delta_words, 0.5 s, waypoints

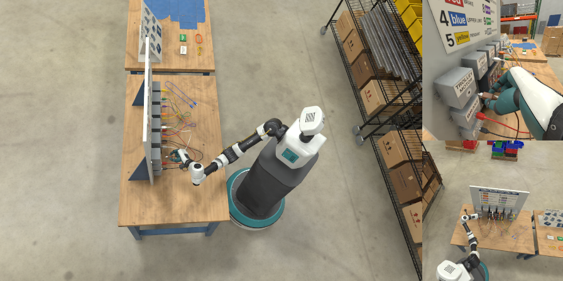R -42 1696 744, -70 70 14, -7 -26 96, 3, tips 15 33 125, 16 59 126, 7 44 64, -10 42 57, -22 41 52. Base. Camera 1968, 11 88 45, 99 -12 0

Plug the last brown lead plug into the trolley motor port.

R left 11 down 1 near 1 tipaway 0 close 3t501508498i501493498m500501500r500501499l501501499 B500500501
